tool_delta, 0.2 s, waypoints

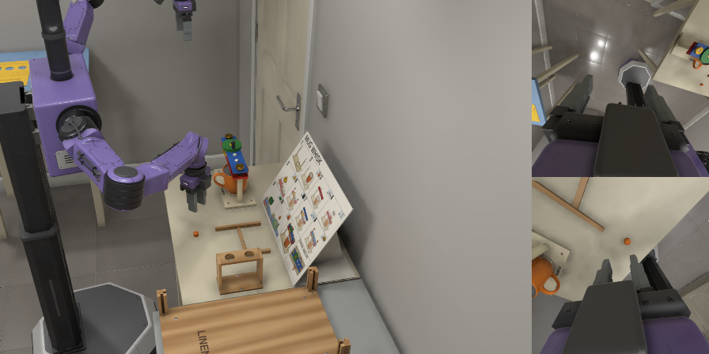R -184 1113 1433, 0 100 1, -52 1 -86, 35. L -278 794 2044, 0 100 0, 35 0 -94, 94. Base. Camera 1227, 2 57 82, 100 -3 0

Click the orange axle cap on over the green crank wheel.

R503518555499500500500 L501500500 B500500500
